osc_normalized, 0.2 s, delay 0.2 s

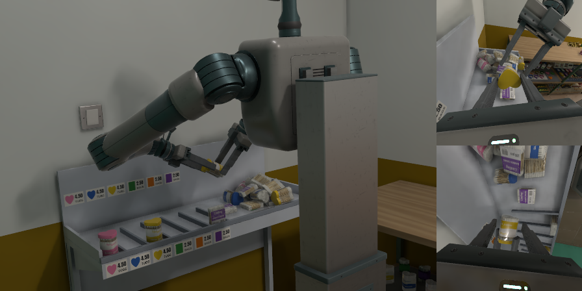R 569 -107 185, 45 36 -82, -88 35 -33, 71. L 590 -58 184, -18 -86 -49, -96 4 28, 60. Base. Camera -992 999 630, 80 -56 -19, -58 -81 -5

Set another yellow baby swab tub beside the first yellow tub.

[-0.004, -0.066, 0.060, 0.049, 0.162, -0.282, -0.32, -0.025, 0.135, -0.011, 0.089, -0.176, -0.114, 0.08, 0.000, 0.000, 0.000]
